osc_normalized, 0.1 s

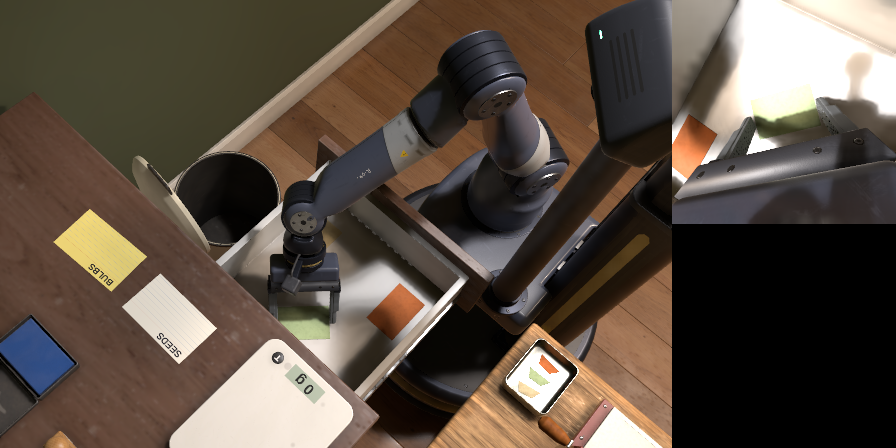R 164 462 668, -35 34 -87, 69 72 0, 89. Camera -88 784 1897, 24 -36 -90, -73 -68 7

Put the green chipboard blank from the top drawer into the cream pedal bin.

[-0.002, -0.001, 0.069, 0.000, 0.000, 0.000, -0.51]
